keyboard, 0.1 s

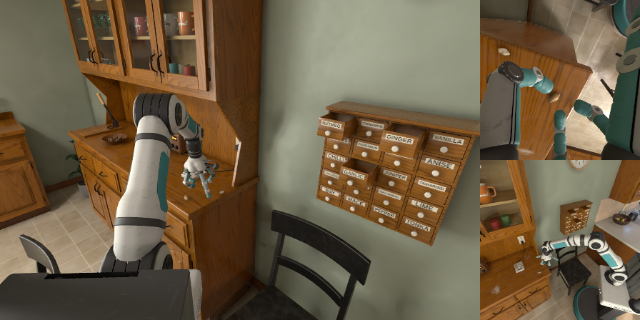R -185 588 1016, 1 100 9, -98 3 -18, 41, tips 0 -29 133, 113 -37 129, 17 23 133, -17 23 133, -113 -36 129. Camera 709, 0 42 91, 100 0 0

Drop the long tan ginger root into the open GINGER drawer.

> a13 f15 w11 k1 q2 x1
